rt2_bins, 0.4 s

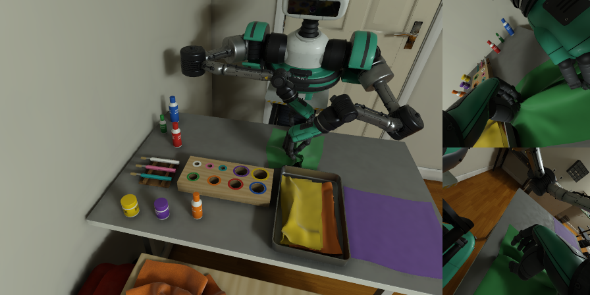R 315 42 43, 0 -1 -100, -3 100 -1, 32, tips 11 22 123, 25 71 127, 3 68 126, -12 68 121, -28 69 110. L 478 44 50, 0 0 -100, -2 100 0, 0, tips 14 -48 121, 25 -54 125, 3 -56 125, -13 -50 121, -28 -52 110. Base. Camera 1244 29 630, -75 -24 -61, -32 95 1

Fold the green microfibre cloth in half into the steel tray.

0 129 128 118 128 128 128 168 129 129 129 127 127 127 128 128 128 128 129 128 128 129 128 128 128 128 128 128 128 255 128 128 128 128 128 128 128 128 128 128 128 128 128 128 128 128 128 128
